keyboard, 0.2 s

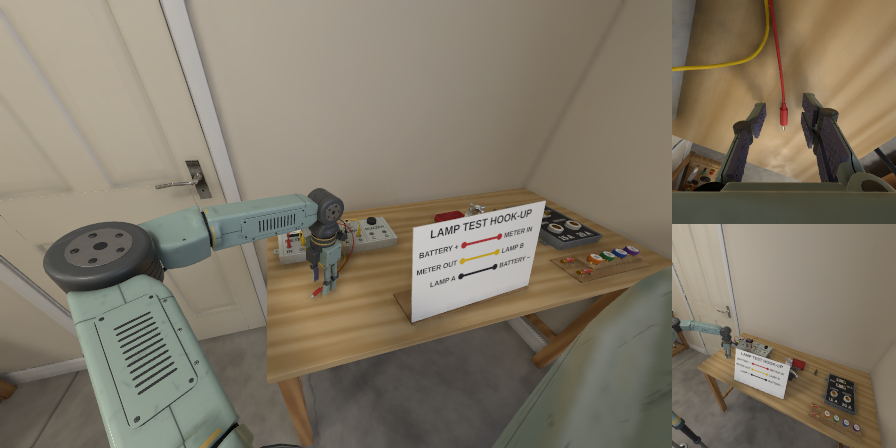R -40 517 430, -6 100 -6, 73 0 -69, 46. Base. Head -33 36. Camera 553, 0 59 81, 100 0 0

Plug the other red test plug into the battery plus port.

-
